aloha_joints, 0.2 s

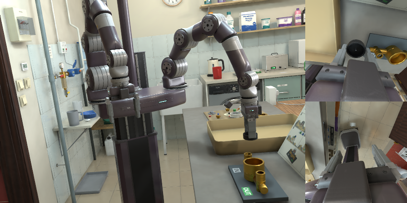R joints -7 0 19 130 0 31 7, 311 -160 1133, 0 0 -100, 0 -100 0, 94. L joints 21 35 27 93 -1 25 42, 424 334 989, -1 1 -100, 89 -46 -1, 57. Torso joints 849. Base. Camera 1348 -427 1394, -92 34 -20, 37 92 -11
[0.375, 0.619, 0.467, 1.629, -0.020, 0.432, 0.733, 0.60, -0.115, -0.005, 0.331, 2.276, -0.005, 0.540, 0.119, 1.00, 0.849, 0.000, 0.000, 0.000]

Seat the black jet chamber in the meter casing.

[0.251, 0.714, 0.404, 1.492, 0.004, 0.531, 0.714, 0.49, -0.114, -0.006, 0.331, 2.277, -0.002, 0.540, 0.115, 1.00, 0.849, 0.000, 0.000, 0.000]
